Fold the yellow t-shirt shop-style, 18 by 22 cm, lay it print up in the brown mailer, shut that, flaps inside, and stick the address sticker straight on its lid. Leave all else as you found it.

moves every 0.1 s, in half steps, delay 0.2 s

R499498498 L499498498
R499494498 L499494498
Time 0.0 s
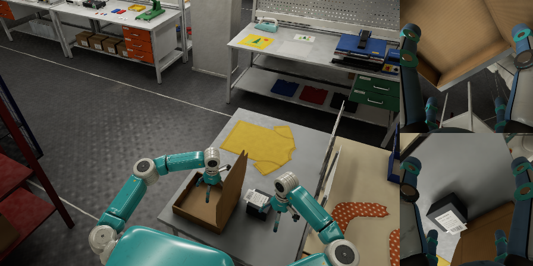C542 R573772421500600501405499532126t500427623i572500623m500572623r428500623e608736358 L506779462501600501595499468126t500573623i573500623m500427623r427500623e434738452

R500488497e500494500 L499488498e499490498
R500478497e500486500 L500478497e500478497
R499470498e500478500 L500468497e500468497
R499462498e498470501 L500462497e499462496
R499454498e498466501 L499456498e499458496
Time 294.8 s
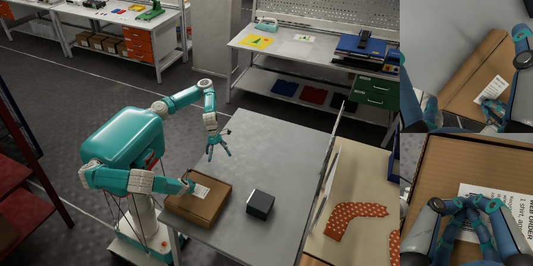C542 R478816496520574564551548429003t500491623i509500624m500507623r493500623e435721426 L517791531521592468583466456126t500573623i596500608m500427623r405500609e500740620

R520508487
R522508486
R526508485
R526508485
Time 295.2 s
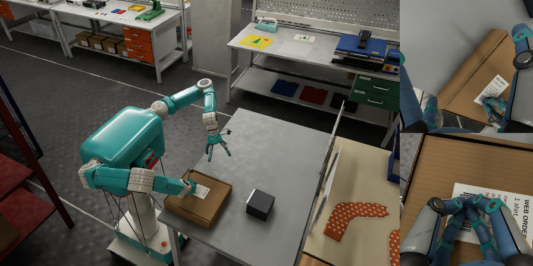C542 R481816495520574564551548429003t500491623i509500624m500508623r493500624e436721428 L517791531521592468583466456126t500573623i596500608m500427623r405500609e500740620

R526508485
R527508482
R525510483
R522510486
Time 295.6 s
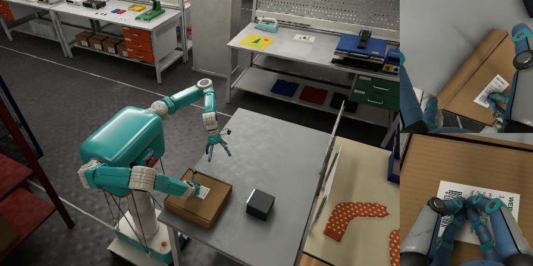C542 R486816492520574564551548429003t500491623i509500624m500508623r493500624e437721430 L517791531521592468583466456126t500573623i596500608m500427623r405500610e500740620

R520510487
R517510489
R512510492
R505510493
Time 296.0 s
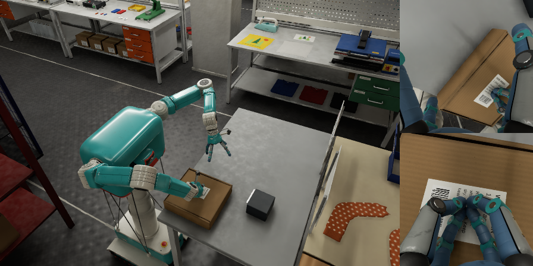C542 R489816490520574564551548429003t500491623i509500624m500508623r493500624e438722431 L517791531521592468583466456126t500573623i596500608m500427623r405500610e500740620

hold
hold
R509510491
R514510488
R519510488
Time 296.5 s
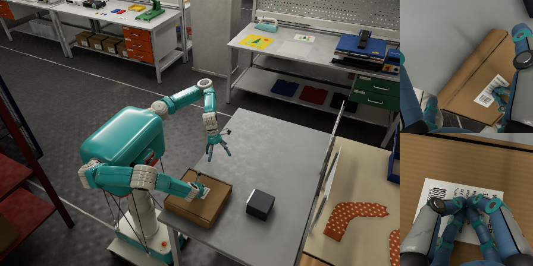C542 R490816490520574564551548429003t500491623i509500624m500508623r493500624e438722431 L517791531521592468583466456126t500573623i596500608m500427623r405500610e500740620

R522510486
R523510484
R521510485
R520510486
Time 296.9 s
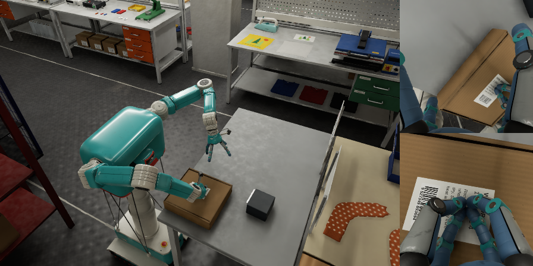C542 R493816488520574564551548429003t500491623i509500624m500508623r493500624e439723433 L516791531521592468583466456126t500573623i596500608m500427623r405500610e500740620

R517508489
R510504493
R503498496
R496488500m500501500r499500499
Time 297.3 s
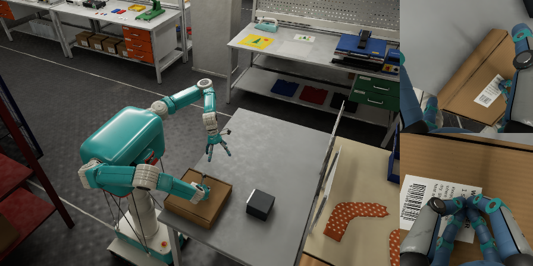C542 R497815486520574564551548429003t500491623i509500624m500508623r493500624e439723434 L517791531521592468583466456126t500573623i596500608m500427623r405500610e500740620

R490482503m500499500r498500498
R493484504r500500498
Rr500500499
Rr501500500
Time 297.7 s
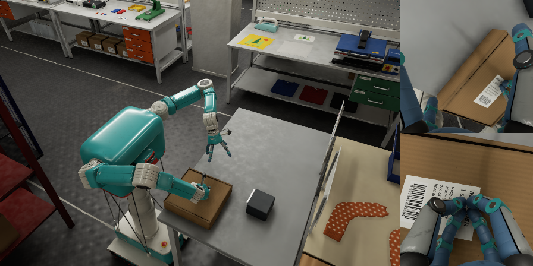C542 R496813486520574564551548428005t500491623i509500624m500509624r491500623e438721434 L517791531521592468583466456126t500573623i596500608m500427623r405500610e500740620

hold
R497496504
R484488513500502500500r501500500
R469482523500506500500
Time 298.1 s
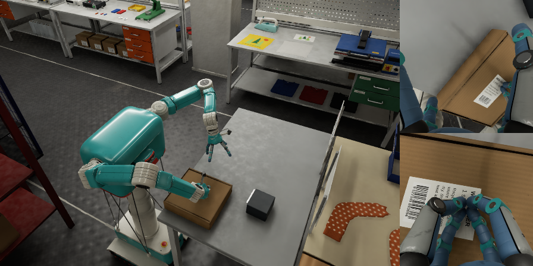C542 R496813486520574564551547428004t500491623i509500624m500509624r491500623e438721434 L517791531521592468583466456126t500573623i596500608m500427623r405500610e500740620

R456478529500508500500
R450476534500508500500
R445480541500508500500
R442486545500508500500
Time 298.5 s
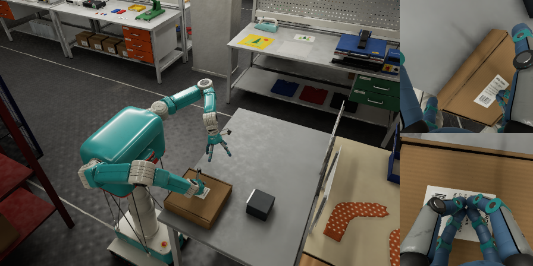C542 R488809492523574563547548426004t500491623i509500624m500509624r491500623e435715432 L517791531521592468583466456126t500573623i596500608m500427623r405500610e500740620

R441492548500508500500
R438498550500510500500
R439502551500510500500
R439502549500512500500e509554469
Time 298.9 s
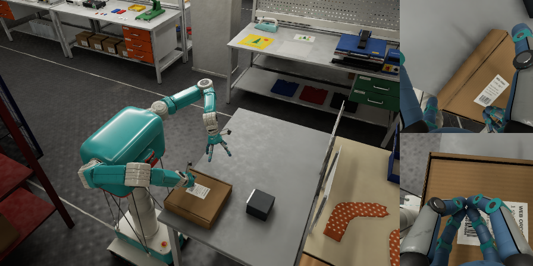C542 R475808502528574561542547423004t500491623i509500624m500509624r491500623e433716427 L517791531521592468583466456126t500573623i596500608m500427623r405500610e500740620

R440504546500512500500e513556482
R439506544500510500500 Le498492501
R436516542
R435526535500502500500
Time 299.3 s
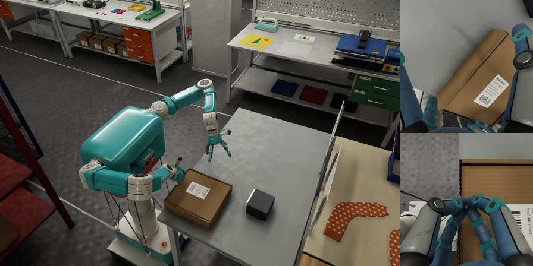C542 R462809512532575558536547420004t500491623i509500624m500509624r491500623e436727422 L517791531521592468583466456126t500573623i596500608m500427623r405500610e500740620

R454538524
R477544512
R493548504
R502546499499500498500e500568491
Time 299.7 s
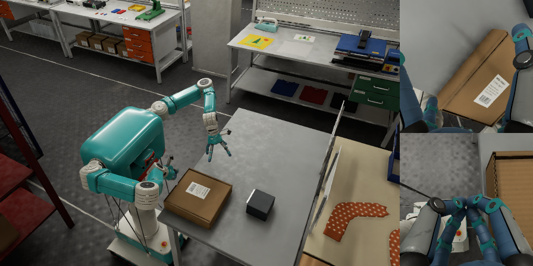C542 R452817518533574558535548419004t500491623i509500624m500509624r491500623e439742423 L517791531521592468583466456126t500573623i596500608m500427623r405500610e500739620

R509530495e495552485
R512512492e492528484
R515502490e493508486
R516498492e495502489
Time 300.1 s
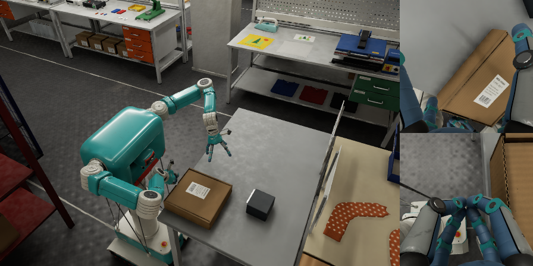C542 R454824517533574558535547419004t500491623i509500624m500509624r491500623e439752420 L517791531521592468583466456126t500573623i596500608m500427623r405500610e500739620

R516496492
R520496490m500500499
R522498486
R522498486m500499498
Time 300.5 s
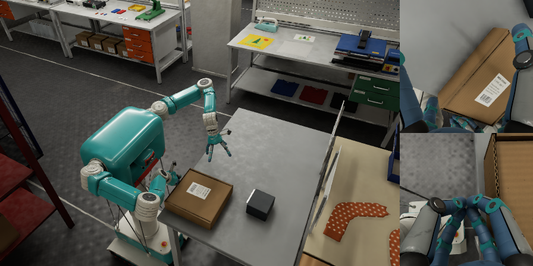C542 R458824515533574558535547419004t500491623i509500624m500509624r491500623e438752419 L517791531521592468583466456126t500573623i596500608m500427623r405500610e500739620

R523498488
R523498488
R521498489m500499500
R520498490m500500501
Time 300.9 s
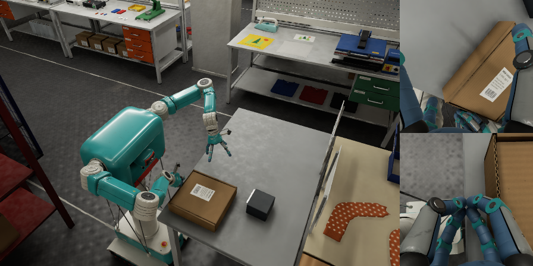C542 R463824512533574558535547419004t500491623i509500624m500508622r491500623e437749418 L517791531521592468583466456126t500573623i596500608m500427623r405500610e500739620

R513498491m500500502
R510498493m500500502
Rm500500502
Rm500499500
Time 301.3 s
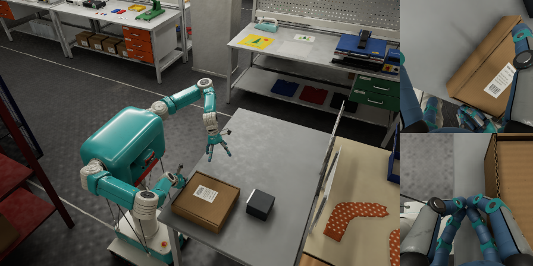C542 R467824510534574558535547419004t500491623i509500624m500509624r491500623e437747418 L517791531521592468583466456126t500573623i596500608m500427623r405500610e500739620

Rm500499499
hold
R498496501
R493494504m500500498
R488490504m500500499
R482476500e496482497
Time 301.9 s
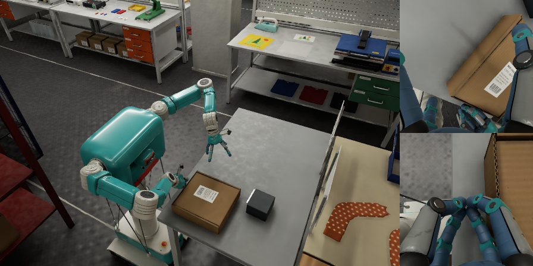C542 R466824510534574558535547419004t500491623i509500624m500509624r491500623e437747418 L517791531521592468583466456126t500573623i596500608m500427623r405500610e500739620

R481458494e491460491 Le500500500
R481444480e481442485
R484438468
R489434452
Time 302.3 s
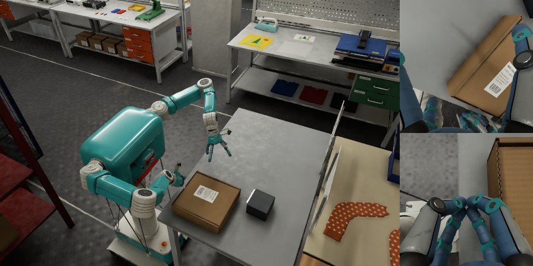C542 R463816508534574558535547419004t500491623i509500624m500509623r491500623e435739415 L517791531521592468583466456126t500573623i596500608m500427623r405500610e500739620

R492438444
R494458462
hold
hold
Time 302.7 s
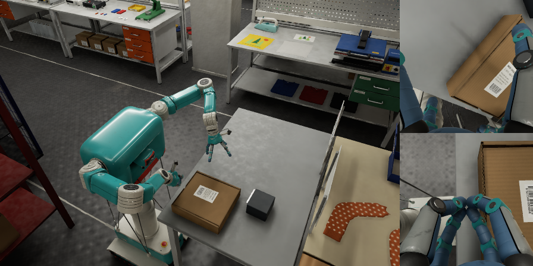C542 R461805498534574558535547419004t500491623i509500624m500509623r491500623e425724410 L517791531521592468583466456126t500573623i596500608m500427623r405500610e500739620

hold
hold
Re498516487
R498498501e495536478
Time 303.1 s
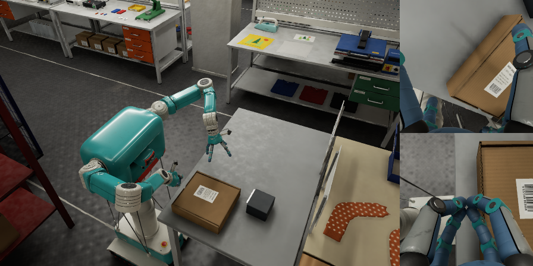C542 R461805498533574558535547419004t500491623i509500624m500509623r491500623e425724410 L517791531521592468583466456126t500573623i596500608m500427623r405500610e500739620

Re494554470
Re492562466
R497498499e491566473
Re490574476
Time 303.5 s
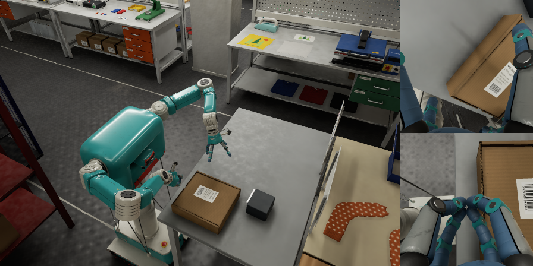C542 R461804498533574558535547419004t500491623i509500624m500509623r491500623e424734404 L517791531521592468583466456126t500573623i596500608m500427623r405500610e500739620

Re489578479
R500498500500500500500e488580481
Re487582484
Re487586493
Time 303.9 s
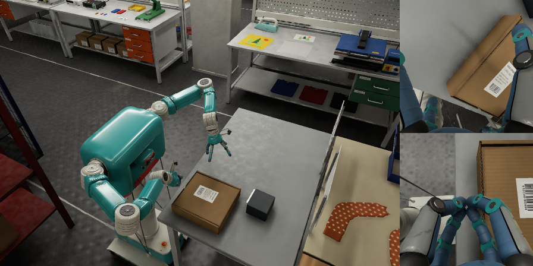C542 R461805498533574558535547419004t500491623i509500624m500509623r491500623e422750399 L517791531521592468583466456126t500573623i596500608m500427623r405500610e500739620

Re486588498
R498498501e484588504
Re483590511
R498492487t500493500i537500506m500507500r462500507e478570505
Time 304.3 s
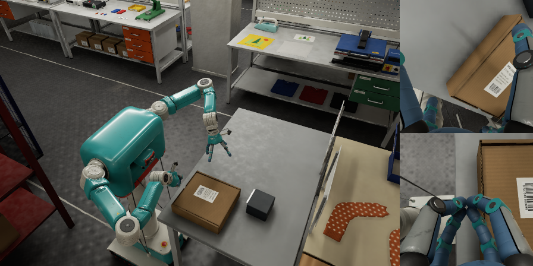C542 R461805498533574558535547419004t500491623i509500624m500509623r491500623e419768399 L517791531521592468583466456126t500573623i596500608m500427623r405500610e500739620

R497470454t500485500i583500488m500515500r416500488e463514476
R493454425t500478500i581500484m500523500r419500483
R492452410t500474500m500527500r450500482
R493458407t500473500m500529500
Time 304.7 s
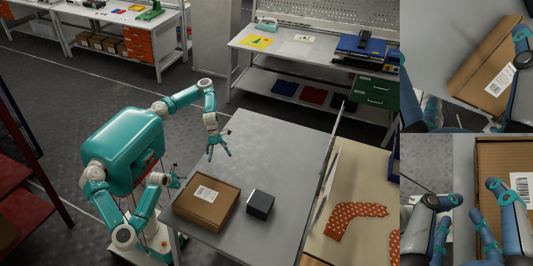C542 R461799489534574558535547419029t500478623i573500623m500520623r426500624e411773394 L517791531521592468583466456126t500573623i596500608m500427623r405500610e500739620

R493462407t500473500i508500493m500529500r493500494
R493468407t500473500m500529500r494500495
R491474408t500475499i502500498m500527499
R490476411t500483499
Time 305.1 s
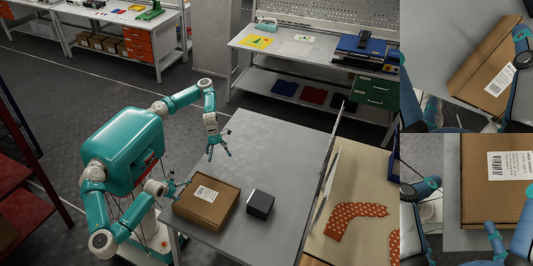C542 R460792469534574558535547419097t500444624i595500609m500554624r407500611e394765384 L517791531521592468583466456126t500573623i596500608m500427623r405500610e500739620

R492480414498498501500
R491484421
R492488428
R491492437
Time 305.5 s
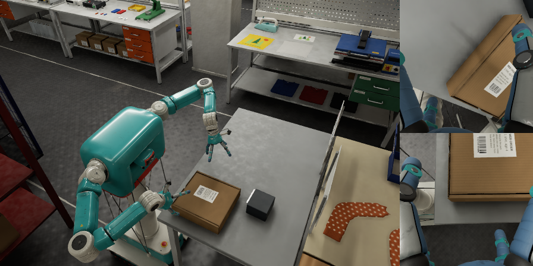C542 R458788450533574558536547419126t500427623i596500608m500572623r404500609e380760380 L517791531521592468583466456126t500573623i596500608m500427623r405500610e500739620

R493494450
R494494467
R497496486
R498498496
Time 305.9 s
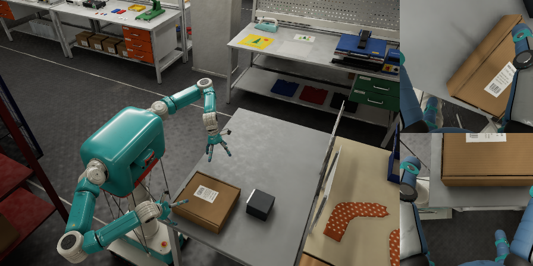C542 R457787439533574558536547419126t500427623i596500608m500572623r404500609e373759380 L517791531521592468583466456126t500573623i596500608m500427623r405500610e500739620

hold
hold
hold
hold
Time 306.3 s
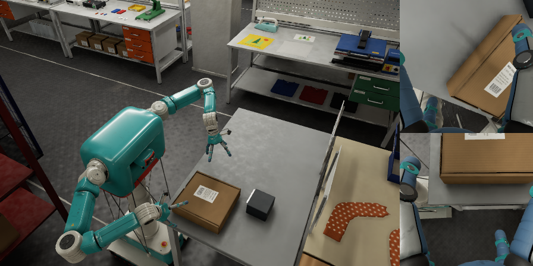C542 R457787438533574558536547419126t500427623i596500608m500572623r404500609e372759380 L517791531521592468583466456126t500573623i596500608m500427623r405500610e500739620

hold
hold
hold
hold
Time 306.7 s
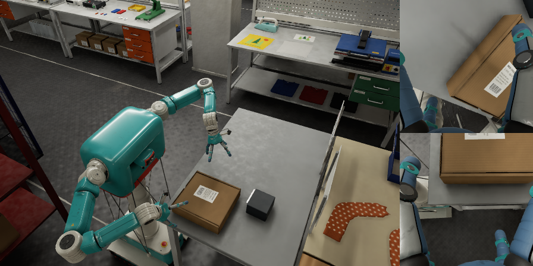C542 R457787438533574558536547419126t500427623i596500608m500572623r404500609e372759380 L517791531521592468583466456126t500573623i596500608m500427623r405500610e500739620

done
